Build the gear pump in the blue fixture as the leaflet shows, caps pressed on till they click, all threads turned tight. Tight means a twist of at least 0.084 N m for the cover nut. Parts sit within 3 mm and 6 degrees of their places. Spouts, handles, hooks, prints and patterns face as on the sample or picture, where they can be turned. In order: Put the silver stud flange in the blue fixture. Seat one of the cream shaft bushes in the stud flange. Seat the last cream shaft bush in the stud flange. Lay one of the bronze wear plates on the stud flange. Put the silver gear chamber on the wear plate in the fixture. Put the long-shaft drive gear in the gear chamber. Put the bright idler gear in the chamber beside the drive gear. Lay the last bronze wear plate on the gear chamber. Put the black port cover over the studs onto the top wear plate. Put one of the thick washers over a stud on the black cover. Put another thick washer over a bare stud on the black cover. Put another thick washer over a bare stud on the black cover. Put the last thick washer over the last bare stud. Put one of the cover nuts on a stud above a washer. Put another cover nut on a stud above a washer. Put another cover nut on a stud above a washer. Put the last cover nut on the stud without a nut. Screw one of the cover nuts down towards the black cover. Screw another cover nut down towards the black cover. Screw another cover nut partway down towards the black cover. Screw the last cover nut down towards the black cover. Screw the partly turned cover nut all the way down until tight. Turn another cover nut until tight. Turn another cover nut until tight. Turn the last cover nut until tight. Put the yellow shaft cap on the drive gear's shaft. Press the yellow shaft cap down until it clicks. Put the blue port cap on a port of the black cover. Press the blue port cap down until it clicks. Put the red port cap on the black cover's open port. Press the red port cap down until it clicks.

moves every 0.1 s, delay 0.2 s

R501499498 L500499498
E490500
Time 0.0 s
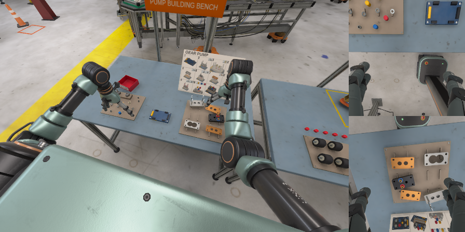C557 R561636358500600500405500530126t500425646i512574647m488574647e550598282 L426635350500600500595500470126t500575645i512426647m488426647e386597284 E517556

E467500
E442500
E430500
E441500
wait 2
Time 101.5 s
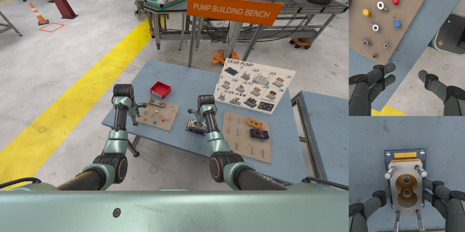C557 R537681357500600502530499595053t500465645i512534647m488534647e544617276 L442662353499600500520500402040t500529646i512472647m488472647e442619275 E500556

hold
hold
Rm500501500
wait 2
R501494499
R501486499
R500474499
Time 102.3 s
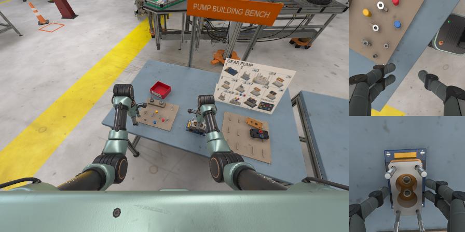C557 R537681357500600502530499595063t500459645i512539647m488539647e544617276 L442662353499600500520500402040t500529646i512472647m488472647e442619275 E500556

R500465499
R504460497
R510462494
R522475489
R532489486499500500500
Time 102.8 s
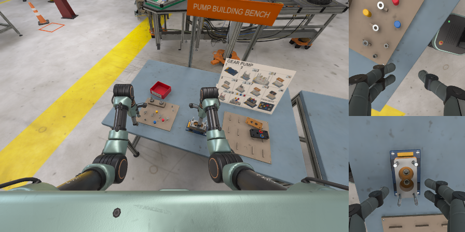C557 R539664356500600502530498595063t500459645i512539647m488539647e543617275 L442662353499600500520500402040t500529646i512472647m488472647e442619275 E500556

R530497487498500500500
R519499492
R509500495
R502499498
hold
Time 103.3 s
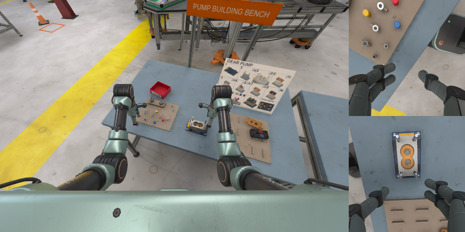C557 R550662351500600500530500595063t500459645i512539647m488539647e551620273 L442662353499600500520500402040t500529646i512472647m488472647e441619275 E500556

hold
hold
B500501494
B499503485
B499505473
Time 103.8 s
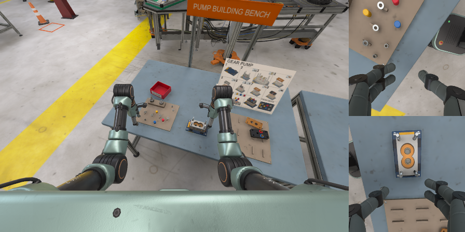C557 R550662351500600500530500595063t500459645i512539647m488539647e551620273 L442662353499600500520500402040t500529646i512472647m488472647e442619275 E500556

B499507462
B499509451
B498511441
B498512434
B498513427
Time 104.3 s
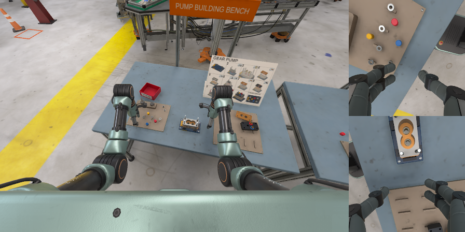C557 R550662351500600500530500595063t500459645i512539647m488539647e551620274 L442662353499600500520500402040t500529646i512472647m488472647e441619274 E500556

B499514422
B499515418
B498516417
B498516415
B498515418
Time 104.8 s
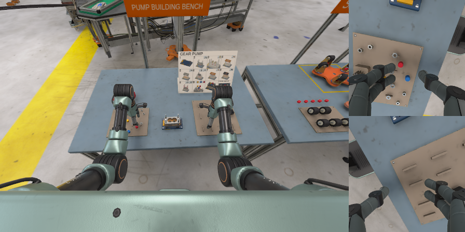C557 R550662351500600500530500595063t500459645i512539647m488539647e550620274 L442662353499600500520500402040t500529646i512472647m488472647e441619273 E500556

B499514420
B498513427
B498513431
B498511439
B499509449
